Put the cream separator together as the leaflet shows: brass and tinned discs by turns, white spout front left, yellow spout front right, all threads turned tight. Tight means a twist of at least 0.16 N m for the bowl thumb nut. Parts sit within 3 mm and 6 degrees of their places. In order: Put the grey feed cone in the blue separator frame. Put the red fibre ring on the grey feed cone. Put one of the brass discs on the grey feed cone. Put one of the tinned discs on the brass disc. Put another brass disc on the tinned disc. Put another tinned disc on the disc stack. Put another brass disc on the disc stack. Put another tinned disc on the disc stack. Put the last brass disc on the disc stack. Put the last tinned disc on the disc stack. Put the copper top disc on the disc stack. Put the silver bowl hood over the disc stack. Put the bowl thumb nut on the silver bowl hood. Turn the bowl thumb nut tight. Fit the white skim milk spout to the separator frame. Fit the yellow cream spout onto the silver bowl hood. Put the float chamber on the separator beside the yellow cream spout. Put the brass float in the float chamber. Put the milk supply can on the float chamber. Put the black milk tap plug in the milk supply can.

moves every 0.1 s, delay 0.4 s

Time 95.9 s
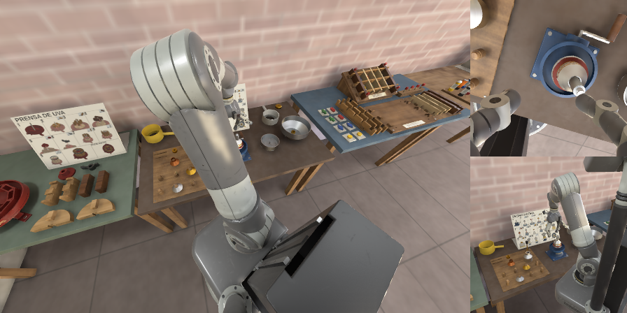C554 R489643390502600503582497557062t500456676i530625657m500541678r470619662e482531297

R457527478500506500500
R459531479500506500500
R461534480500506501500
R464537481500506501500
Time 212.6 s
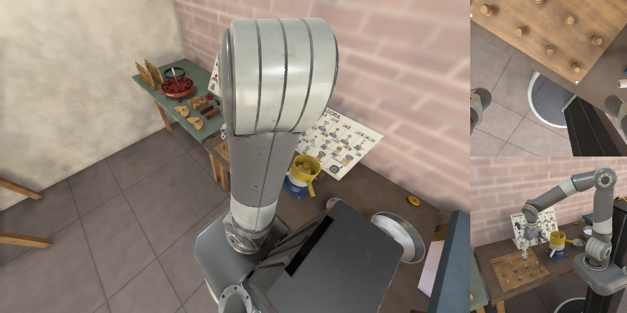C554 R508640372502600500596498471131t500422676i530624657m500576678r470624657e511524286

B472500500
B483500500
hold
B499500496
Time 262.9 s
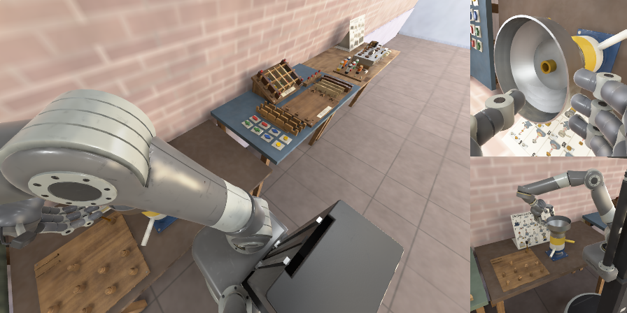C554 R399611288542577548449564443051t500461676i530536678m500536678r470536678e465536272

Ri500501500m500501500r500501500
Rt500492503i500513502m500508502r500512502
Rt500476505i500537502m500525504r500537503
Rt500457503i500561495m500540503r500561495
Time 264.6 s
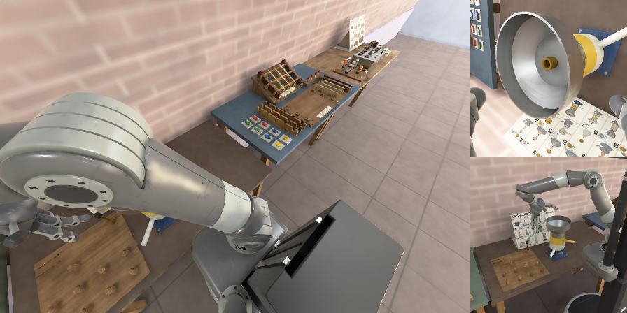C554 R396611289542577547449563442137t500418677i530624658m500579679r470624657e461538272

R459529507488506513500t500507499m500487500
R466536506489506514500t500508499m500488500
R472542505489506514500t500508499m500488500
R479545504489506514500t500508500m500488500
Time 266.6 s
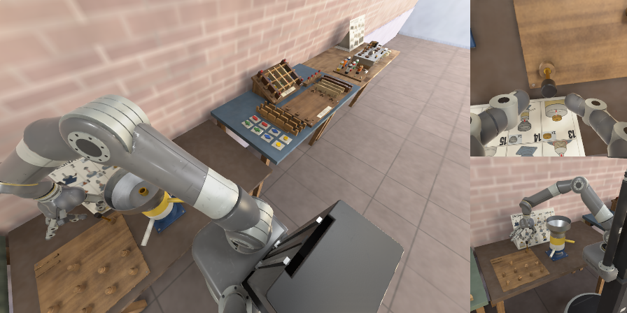C554 R356663294497600498416497445035t500467676i530622659m500525677r470624657e447552296

R498512501
R499515500i500504496
R500516500
R500514500
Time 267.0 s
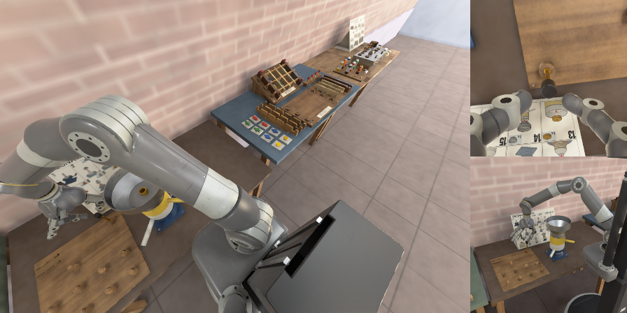C554 R355664294497600498416497445034t500469675i530622659m500527678r470622659e446553296

R500509500
R500505500
hold
hold
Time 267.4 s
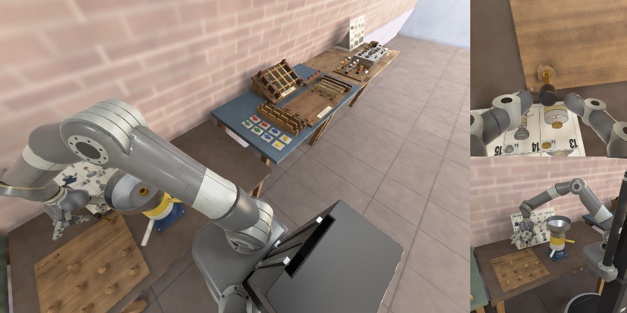C554 R355671294497600498416497445035t500470675i530622660m500528678r470622659e444555297

Rt500503500i500503497m500496500r500502498
Rt500504500m500495500
hold
Rt500504500m500495500
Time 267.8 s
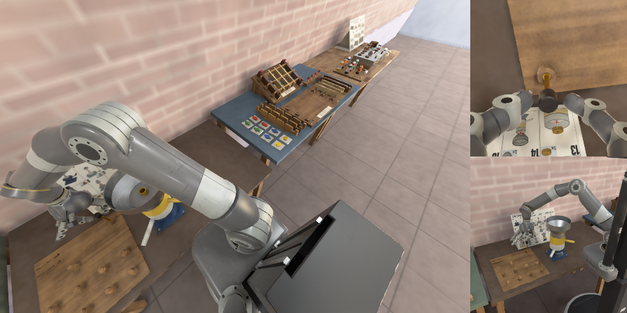C554 R355673294497600498416497445035t500470675i530622660m500528678r470622659e443556297

Rt500504500m500495500
Rm500495500
Rt500504501m500495500
Rt500504501m500495500
Rt500499500m500499499
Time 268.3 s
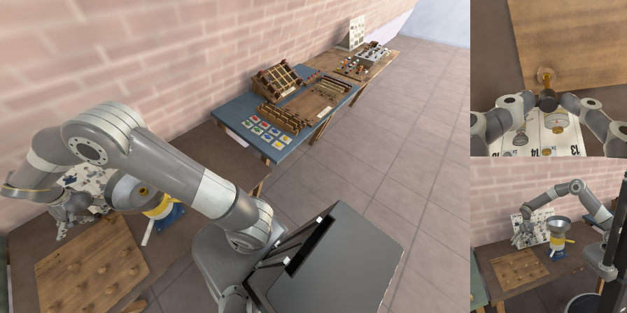C554 R355673294497600498416497445025t500474675i530621661m500522678r470621660e444556297

Rt500503498i500503498m500493497r500502498
Rt500506497i500499501m500488495r500498502
Rt500509497i500494505m500486495r500494505
Rt500509497i500492506r500492506
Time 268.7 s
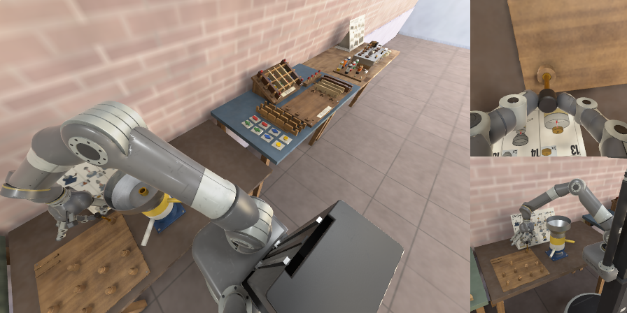C554 R355673294497600498416497445018t500477676i530621661m500519679r470621660e443556297

Ri500491507r500491506
Rt500509497i500492505r500493505
Ri500492505r500492505
Ri500493505r500492505
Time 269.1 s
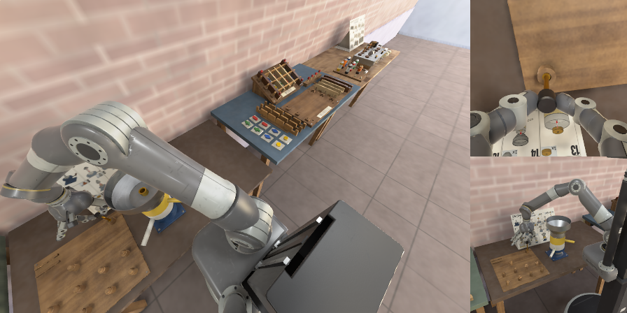C554 R355673294497600498416497445016t500477675i530615665m500517677r470615666e443556297

R501499500i500492505m500487495
R501496500r500494503
R500491500i500499500r500495502
R500482500i500499500r500496502
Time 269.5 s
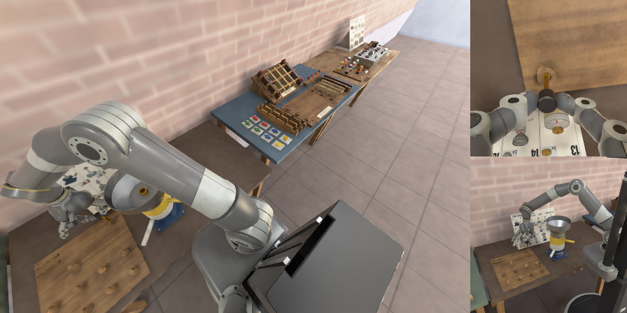C554 R355673294497600498416497445016t500477675i530608670m500517677r470606671e443556297

R500474500i500499500r500495502
R500464500i500496502r500495502
R501457501i500496502
R503450501
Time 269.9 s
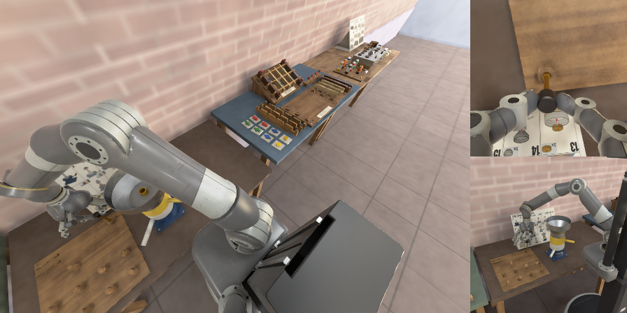C554 R355669294497600498416496445016t500477675i530603673m500517677r470600674e445554297

R505447501t500509497i500497501
R507446501
R510447502i500497501
R513448503
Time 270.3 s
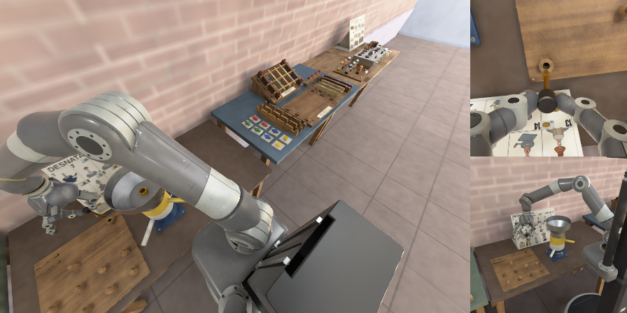C554 R356647294496600498416496445016t500477675i530598675m500517677r470595676e451548295

R517449503
R521450504
R526452505500501499500
R531456507
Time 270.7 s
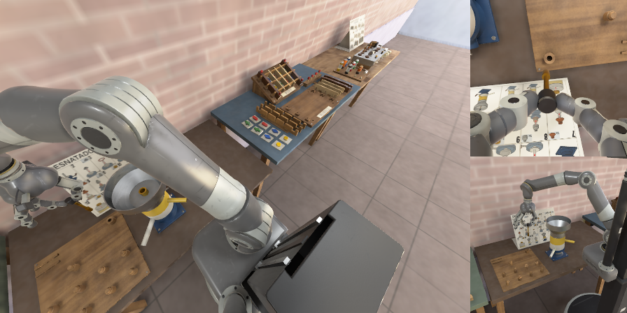C554 R360627295496600498416496445016t500477675i530596676m500517677r470595676e460541293

R535460508
R540466508
R545471509
R549478510
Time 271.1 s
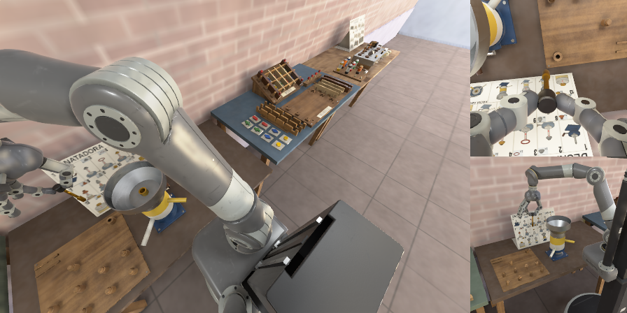C554 R371606298496600498416496446016t500477675i530595676m500517677r470595676e472534290

R551486511
R549495511
R545501509501500499500
R537505508
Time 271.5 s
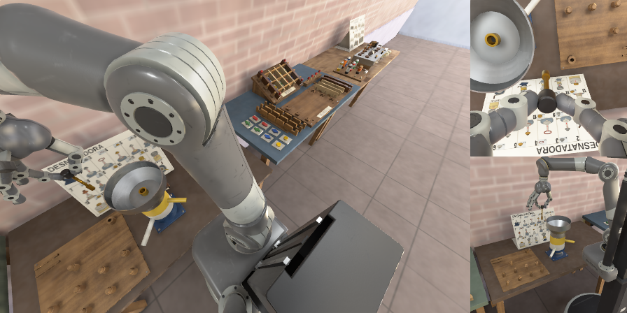C554 R390593301496600498416496446016t500477675i530595676m500517677r470595676e490527284

R528507506
R518507504
R511504503
R505502501
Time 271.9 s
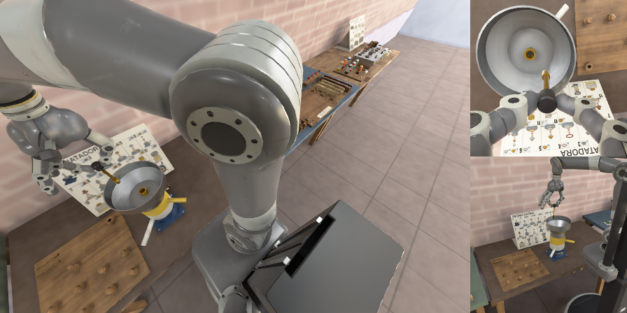C554 R409592305496600499416496446016t500477675i530595676m500517677r470595676e506524276

hold
hold
hold
hold
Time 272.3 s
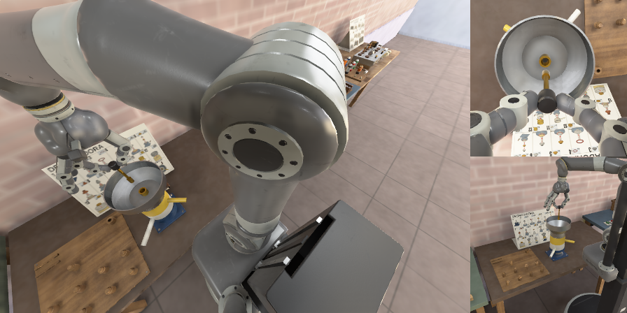C554 R415594307496600499416496446016t500477675i530595676m500517677r470595676e510524273

hold
R500503500499500500500
R501507500
R501514501
R500521500
R500526500m500488496
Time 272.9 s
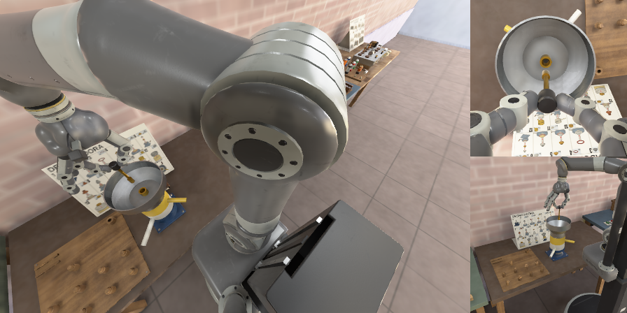C554 R415595307497600499416497446016t500477675i530595676m500517677r470595676e510524273

R500527500
R501526500
R500523499
R500517500
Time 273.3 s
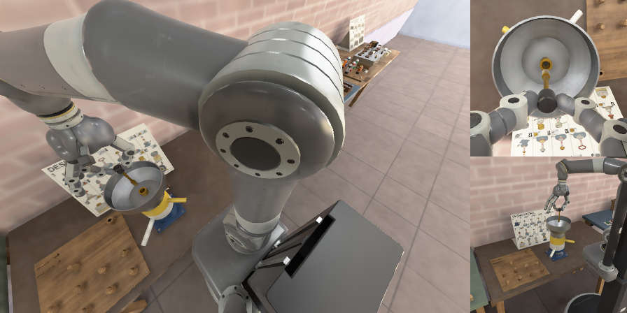C554 R415602307497600498416496446016t500477675i530595676m500517677r470595676e510524274

R500512500
R501507500
R501505500
hold
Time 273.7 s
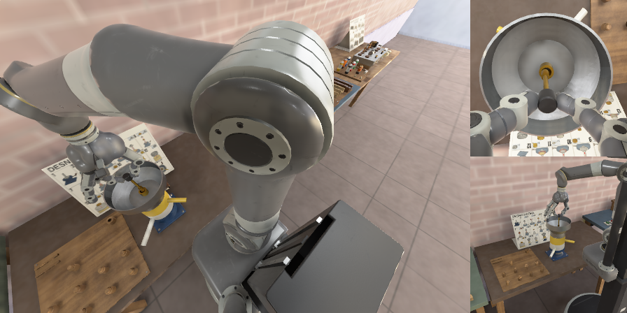C554 R415613306497600498416497446016t500477675i530595676m500517678r470595676e508524275

hold
hold
R500500500t500505498m500494498
Rt500501500m500499500
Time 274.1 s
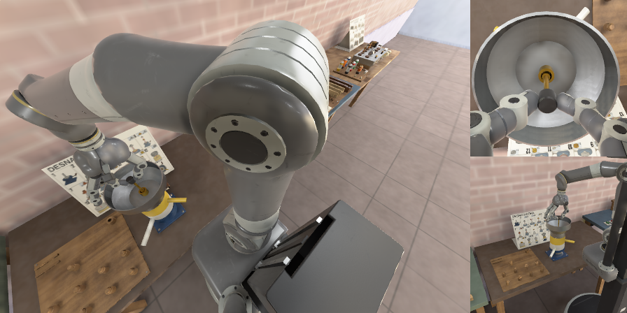C554 R415616307497600498416496446016t500477675i530595676m500517678r470595676e508524275

Rt500498500m500501500
Rt500497500m500503500
Rt500496500m500503500
hold
Rt500499500i500508496m500504500r500508496
Ri500517491r500516491
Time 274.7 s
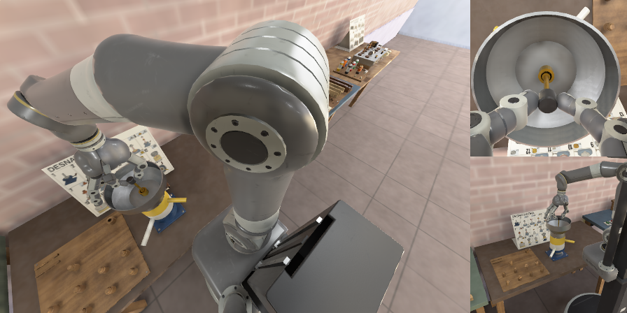C554 R415616307497600498416496446019t500476676i530595676m500519678r470595676e508524275

R500497500t500494500i500517490m500509500r500517491
R500492500t500485500i500516489m500516500r500516490
R500482500t500477500i500514489m500523500r500513490
R501471500t500480500i500511491m500519500r500512491
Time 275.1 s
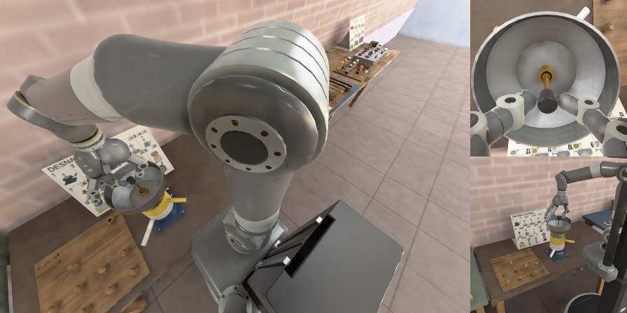C554 R415616307497600498416496446025t500473676i530599674m500522678r470598674e508524275

R504465499r500509493
R507464498i500504497
R508470497
R508481497m500501500
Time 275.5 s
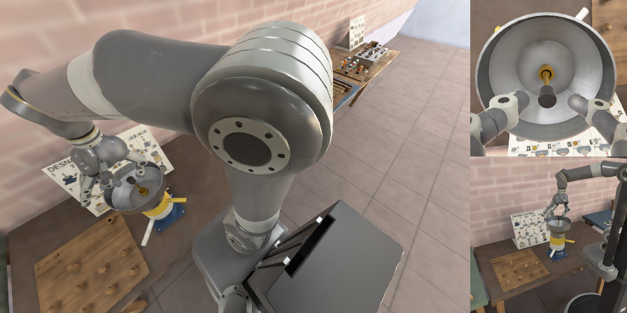C554 R415611307496600498416496446058t500459676i530619662m500540678r470617663e510524274

R505491498r500501499
R502497499
hold
hold
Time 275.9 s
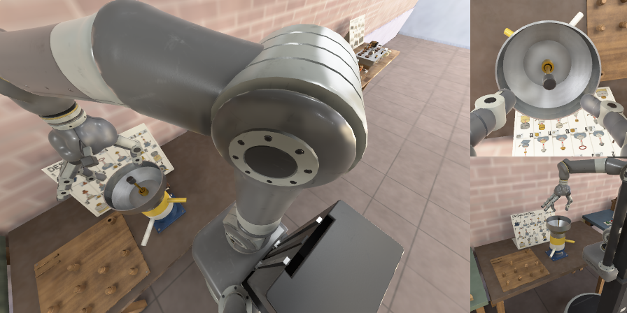C554 R418596306496600499416496446074t500450676i530625657m500548678r470624658e514524271

Rr500502498
hold
hold
hold
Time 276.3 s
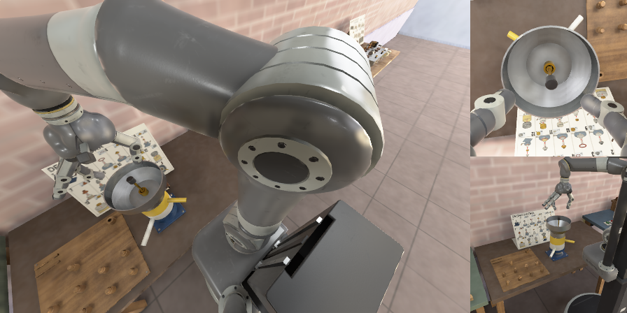C554 R419595305497600498416496446075t500450676i530624657m500548678r470623658e514524271

hold
hold
hold
hold
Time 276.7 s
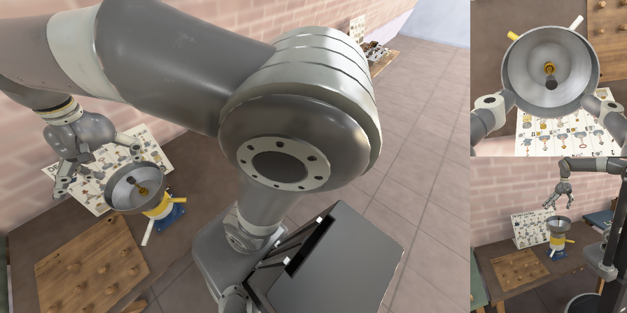C554 R419595305497600498416496446075t500450676i530624657m500548678r470623659e514524271

hold
hold
hold
hold
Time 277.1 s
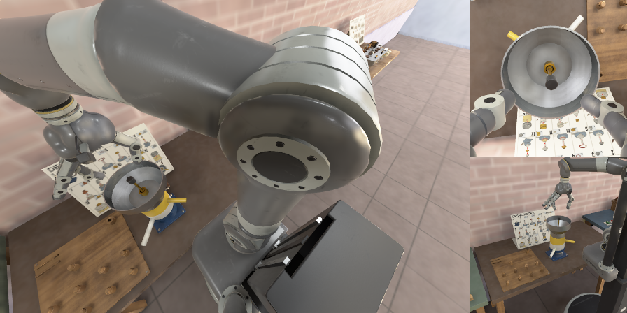C554 R419595305497600498416496446075t500450676i530624657m500548678r470623659e514524271

done
